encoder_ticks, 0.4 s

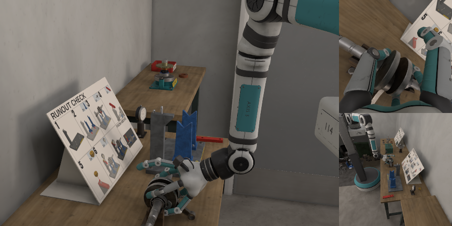R joints 68 77 100 123 59 -69, 426 -429 73, 85 -18 -50, -35 -89 -28, 65, tips 0 -30 150, 78 -25 147, 21 29 150, -30 46 148, -50 -17 148. Torso joints 871. Base. Camera 491 546 657, -9 -94 -34, -100 8 3
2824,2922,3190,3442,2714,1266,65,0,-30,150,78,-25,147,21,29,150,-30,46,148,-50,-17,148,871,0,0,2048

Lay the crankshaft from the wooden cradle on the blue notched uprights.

2826,2917,3193,3445,2713,1262,49,0,-9,141,78,-25,147,13,18,147,-22,30,145,-39,-12,146,872,0,0,2048
